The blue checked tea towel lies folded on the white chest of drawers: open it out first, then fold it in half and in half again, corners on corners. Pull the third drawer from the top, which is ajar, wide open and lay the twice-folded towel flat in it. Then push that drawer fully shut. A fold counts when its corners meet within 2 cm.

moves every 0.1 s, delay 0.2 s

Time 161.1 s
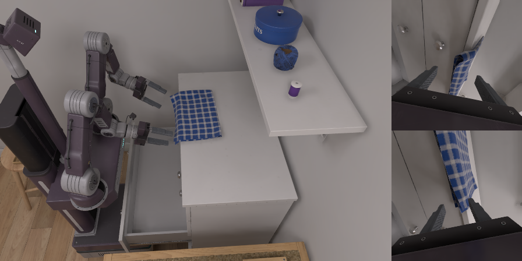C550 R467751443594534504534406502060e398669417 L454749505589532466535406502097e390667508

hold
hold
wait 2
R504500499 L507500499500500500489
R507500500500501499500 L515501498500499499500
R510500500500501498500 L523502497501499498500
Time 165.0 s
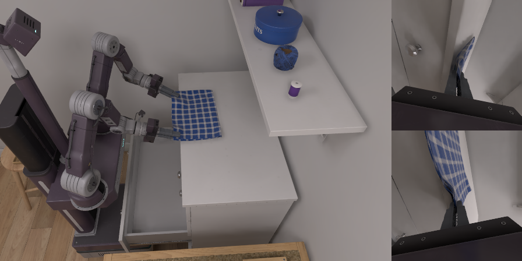C550 R477746444595531502531405502005e403668415 L474744505590529468531405502005e401666503

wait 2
R499494499500500502500 L498495499500500502500
R498488499500500505500 L496490498500500505500
R496480498500501510500 L493483497500500510500
R493471497499501514500 L491476496499500514500
R490463496499500516500 L488468495499500516500
R488457494499500516500 L486461494499500516500
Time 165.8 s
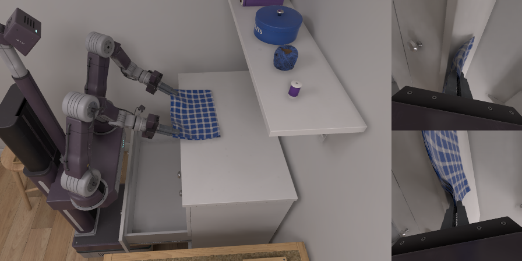C550 R476740443591541501541409503005e401664407 L472739505587538468541409503005e397662496

R486453492499501515500 L485456492499500515500
R483452491498502514500 L484454489498501514500
R481454488497502514500 L481455487498501514500
R479459485496502516500 L480459485498501516500
R478467481496502517500 L479468482497501517500
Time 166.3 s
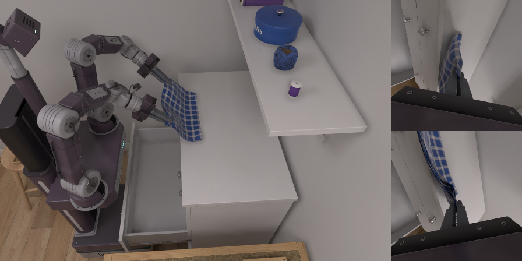C550 R469716440577564500564423503005e393656385 L464717501573560467565424504005e385655472

R478478479495502518500 L479480480497501517500
R480498476494503517500 L481501476497501517500
R484518474494503516500 L485521474496502516500
R489535476495503513500 L489538477497502513500
R493545482496502510500 L494547482498501510500
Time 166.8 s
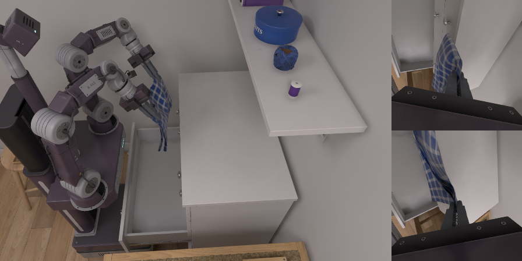C550 R457706430554584493584446506005e391655379 L453708491552578465584446505005e380655464

R497551489497502506500 L498552489499500506500
R501553495499501503500 L500554496500500503500
R503554498 L502555499
R503555500 L503554500
R502555500 L503554500
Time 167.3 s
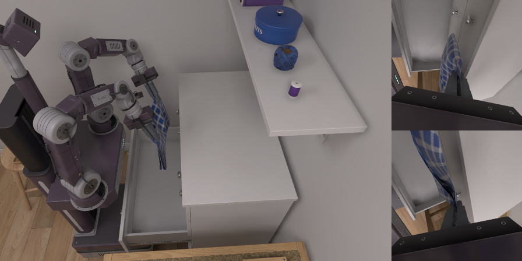C550 R455731424543589487590457505005e392655380 L451734484541582461590457505005e381655467

R502554500 L503554501
R503554500 L503554500
R504555500 L503554500
R504555500 L503554500
R503554500 L503554501
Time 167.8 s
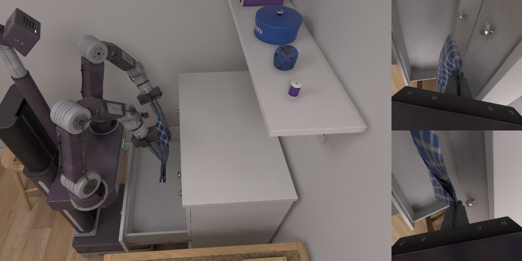C550 R457764424543589487590457505005e402659395 L453767484541583461590458505005e399659485

R504554500500500498500 L504554501500500498500
R506554500500500497500 L506554500500500496500
R508553501501499494500 L509553501501499494500
R510552501502499492500 L511552502502499492500
R510550502502499491500 L511550503502499490500
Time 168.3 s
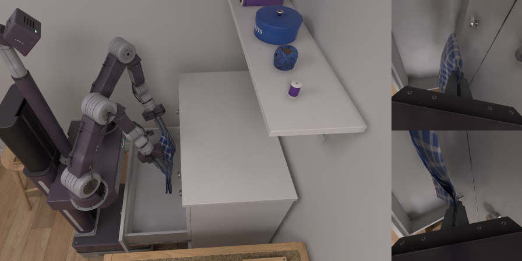C550 R460793423547587486588454506005e416674415 L456796484545580460588454505005e421678506

R510546503502500491500 L511546502502499490500
R509535503502499492500 L509534502502499492500
R506522502502499494500 L506522502502499495500
R503510501 L504510501
hold
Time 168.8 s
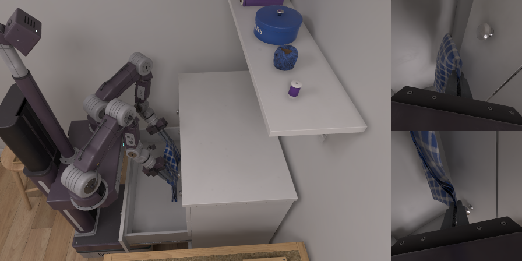C550 R464814424557581487582443505005e423694429 L460817485555575462582443505005e430702518

hold
hold
hold
hold
R500499500 L499498500
